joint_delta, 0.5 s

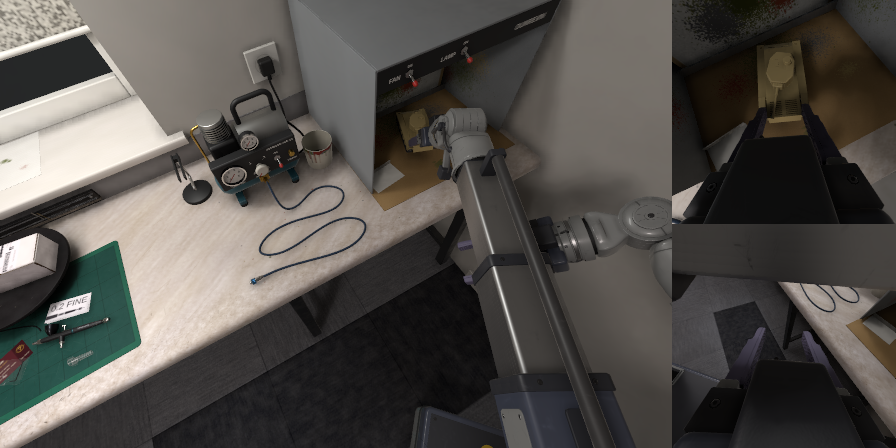R joints -30 71 89 57 -77 -82, 485 303 124, -21 82 -54, 97 25 0, 54. L joints 17 114 144 -5 -50 7, 822 423 71, 60 25 -76, 39 -92 0, 51. Torso joints 543. Camera 214 425 646, 47 22 -85, 29 -95 -8

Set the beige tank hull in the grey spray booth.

L500500500499500501493 T485
